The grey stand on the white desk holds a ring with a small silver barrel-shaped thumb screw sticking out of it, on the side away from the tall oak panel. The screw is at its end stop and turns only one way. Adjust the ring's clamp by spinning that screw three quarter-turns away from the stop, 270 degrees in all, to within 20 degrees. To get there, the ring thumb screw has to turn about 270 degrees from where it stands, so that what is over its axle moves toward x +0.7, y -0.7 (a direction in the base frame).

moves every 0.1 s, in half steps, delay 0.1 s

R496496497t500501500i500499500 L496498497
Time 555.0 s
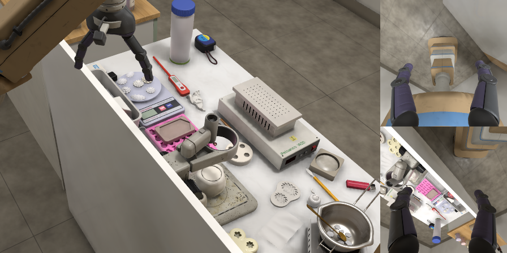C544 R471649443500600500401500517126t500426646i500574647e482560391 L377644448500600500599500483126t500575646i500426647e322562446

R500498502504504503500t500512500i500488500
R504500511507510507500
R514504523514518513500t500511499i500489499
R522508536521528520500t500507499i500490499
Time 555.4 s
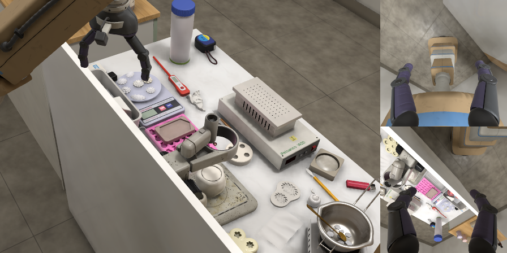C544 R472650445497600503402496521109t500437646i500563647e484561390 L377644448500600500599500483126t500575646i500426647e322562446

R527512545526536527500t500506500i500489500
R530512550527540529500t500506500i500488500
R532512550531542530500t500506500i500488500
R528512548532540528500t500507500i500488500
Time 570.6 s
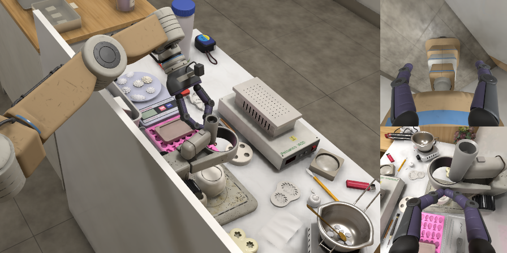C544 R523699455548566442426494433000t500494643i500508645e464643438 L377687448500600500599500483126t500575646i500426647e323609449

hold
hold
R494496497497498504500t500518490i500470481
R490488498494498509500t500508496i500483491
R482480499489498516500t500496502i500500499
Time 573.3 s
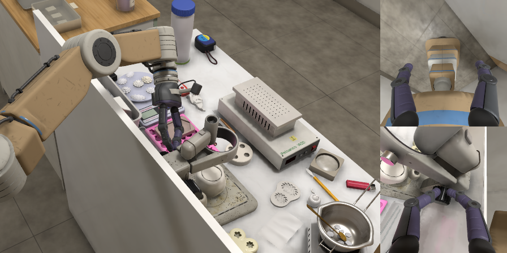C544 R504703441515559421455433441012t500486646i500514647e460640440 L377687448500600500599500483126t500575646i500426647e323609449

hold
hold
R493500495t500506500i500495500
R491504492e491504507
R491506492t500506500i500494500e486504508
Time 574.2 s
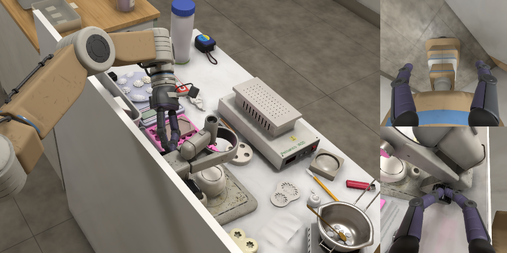C544 R503705441516559421455433441000t500493647i500508647e457640441 L377687448500600500599500483126t500575646i500426647e323609449

R490506490t500525485i500466477
Rt500528483i500463473
R490500490
R492498490
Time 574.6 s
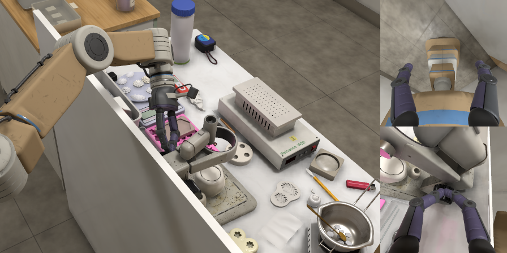C544 R502706440516559421455433441000t500495645i500505646e456639441 L377687448500600500599500483126t500575646i500426647e323609449

R490496490
R490494490
R490494490
R492496490
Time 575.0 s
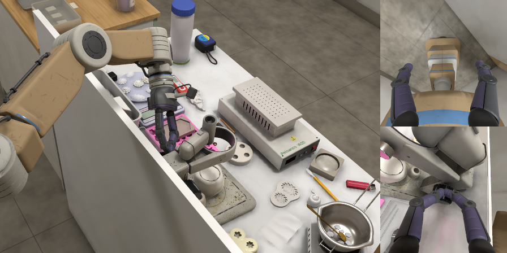C544 R502706440516559421455433441000t500495645i500505646e455638442 L377687448500600500599500483126t500575646i500426647e323609449

hold
R495500493
Rt500526484
hold
Rt500523486i500466477
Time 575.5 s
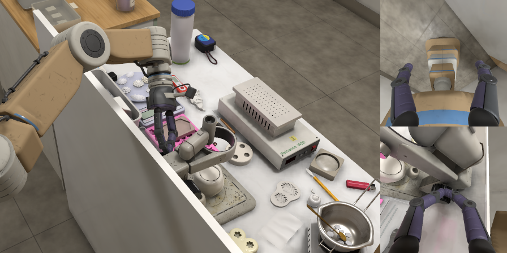C544 R501705440516559421455433441000t500496645i500506646e455638442 L377687448500600500599500483126t500575646i500426647e323609449

Rt500517490i500474484
R493502493t500510494i500483491
R493504495t500503498i500493497
R493508495t500500499i500498499
R494510497
R494510497t500508495i500484491
R496510499t500516490i500470480
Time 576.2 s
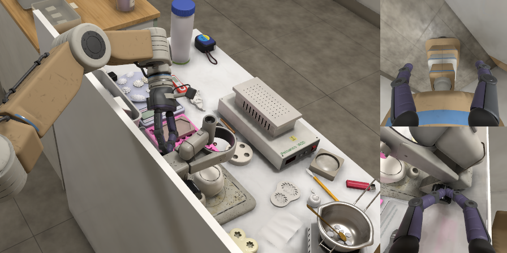C544 R501706440516559421455433441000t500497643i500509647e455639442 L377687448500600500599500483126t500575646i500426647e323609449

Rt500521486i500463473
R498510498i500463474
Rt500521487
Ri500463475
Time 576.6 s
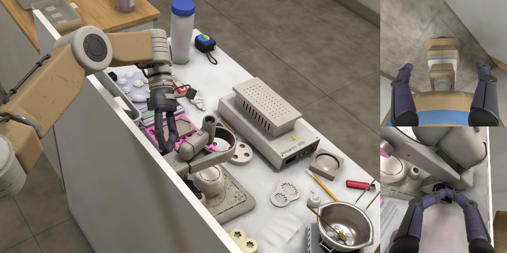C544 R502706440516558420455433441000t500498642i500508645e456640441 L377687448500600500599500483126t500575646i500426647e323609449

R496508497t500495504i500498502
Rt500496504
Ri500497501
Rt500506496i500486493
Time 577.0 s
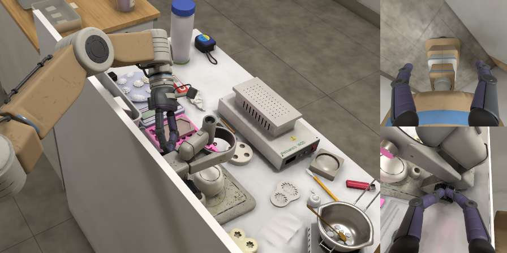C544 R502706441516559421455433441000t500494646i500509647e457641441 L377687448500600500599500483126t500575646i500426647e323609449

Rt500518490i500471483
R497502493t500520488i500467480
R498496498
R498492498t500522486i500462474
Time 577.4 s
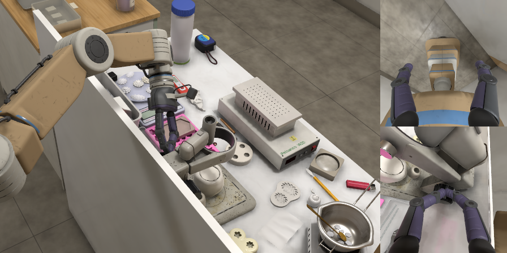C544 R502706441516559421455432441000t500497644i500507646e457641441 L377687448500600500599500483126t500575646i500426647e323609449

R497488495
R492482490
R486482487
R486488487
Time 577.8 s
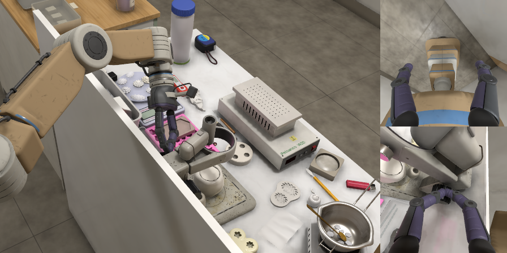C544 R502704440516559421455433441000t500497644i500507646e456639441 L377687448500600500599500483126t500575646i500426647e323609449

R486494489
R489500492t500519487i500466477
R491504494t500513492i500474485
R495504495500500502500t500507495i500483491
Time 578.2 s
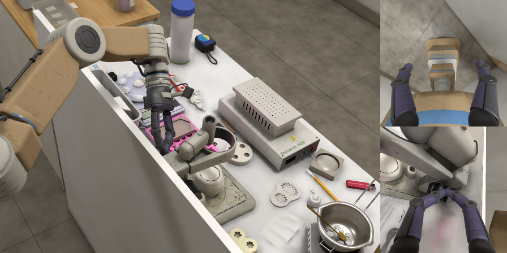C544 R499704438516559421455433441000t500497644i500507646e453636442 L377687448500600500599500483126t500575646i500426647e323609449

R495504495499500504500t500499499i500493497
R493502493499498508500t500496501i500498499
R493502493500498512500t500496501
R491500492500498514500t500505497i500484491
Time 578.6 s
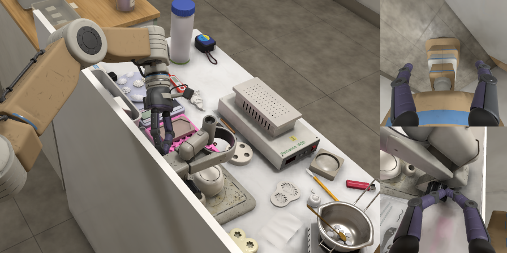C544 R499704438514559420458431441000t500496643i500509647e454636442 L377687448500600500599500483126t500575646i500426647e323609449

R492500490499496516500t500514491i500471481
R492500490499496518500t500518487i500466474
R492498490499496518500t500512492i500474483
R493496491499496516500t500505496i500483490
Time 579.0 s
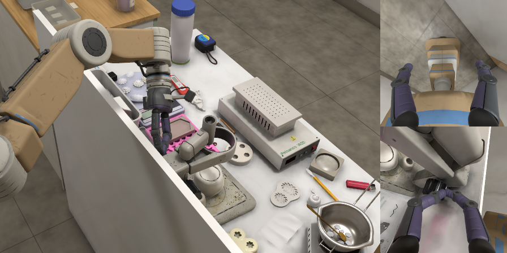C544 R498704437509560421468426441000t500498641i500507645e456636441 L377687448500600500599500483126t500575646i500426647e323609449

R493496491500496514500t500499500i500492497
R493498493500498510500t500493502i500502501
Rt500493503
R495500495500500502500t500497501i500496498
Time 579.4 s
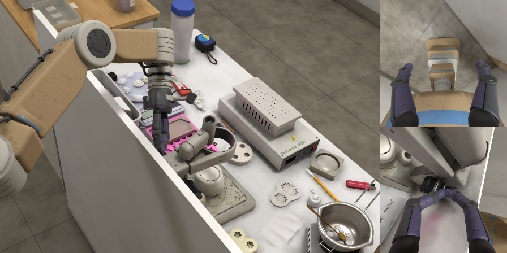C544 R497704437506561421475424440000t500495640i500508646e458635440 L377687448500600500599500483126t500575646i500426647e323609449

Rt500507496i500480488
Rt500516490i500469477
Rt500515489
Rt500509494i500478486
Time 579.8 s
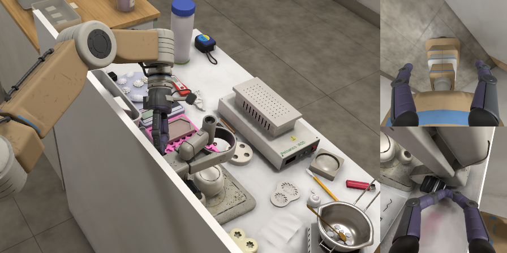C544 R497704437506560421476424440000t500497639i500506644e458635440 L377687448500600500599500483126t500575646i500426647e323609449

Rt500503499i500486493
Rt500497502i500495498
Rt500492505i500504503
Rt500493504i500503502
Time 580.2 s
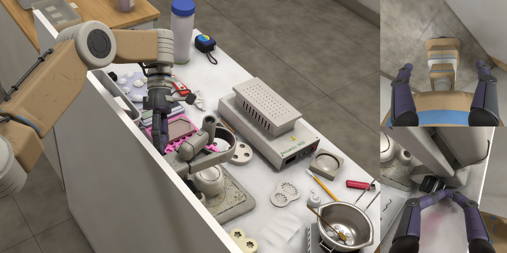C544 R497704436506560420476424440000t500496639i500507644e458635440 L377687448500600500599500483126t500575646i500426647e323609449

hold
Rt500502499i500487493
Rt500512493i500472482
Rt500517490i500467476
Rt500514492i500472481
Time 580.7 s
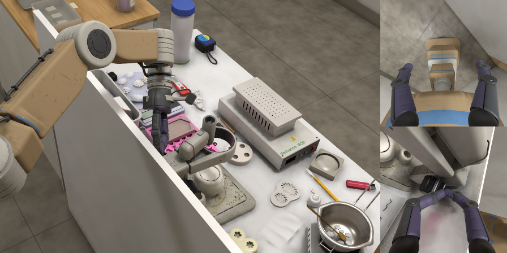C544 R497704436506560421476424440000t500496639i500506644e458635440 L377687448500600500599500483126t500575646i500426647e323609449

Rt500507496i500480488
Rt500501500i500489495
Rt500495503i500498500
Rt500492504i500503502
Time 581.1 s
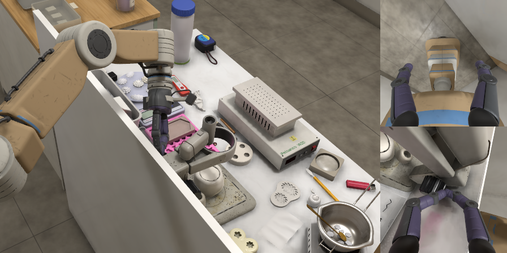C544 R497704436506560420476424440000t500497639i500507644e458635440 L377687448500600500599500483126t500575646i500426647e323609449

hold
Rt500496502i500497499
Rt500506497i500481489
Rt500514491i500469478
Rt500515490i500470477
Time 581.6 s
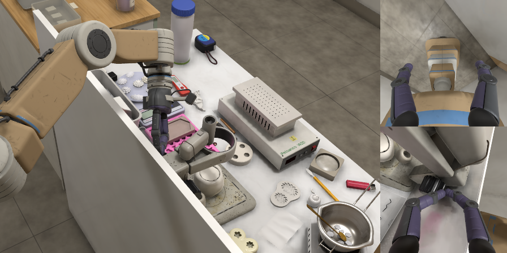C544 R497704436506560420476424440000t500496640i500507645e458635440 L377687448500600500599500483126t500575646i500426647e323609449

Rt500509494i500477485
Rt500503499i500485492
Rt500497502i500494498
Rt500492505i500503503
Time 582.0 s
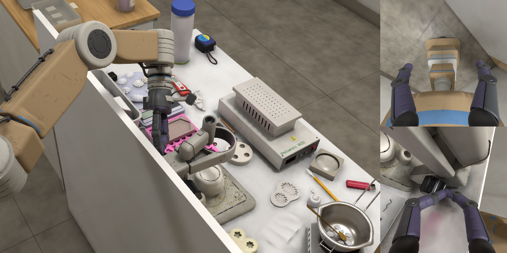C544 R497704436506560420476424440000t500497638i500506644e458635440 L377687448500600500599500483126t500575646i500426647e323609449

Ri500503502
Rt500496502i500498499
Rt500506497i500482489
Rt500515491i500470478
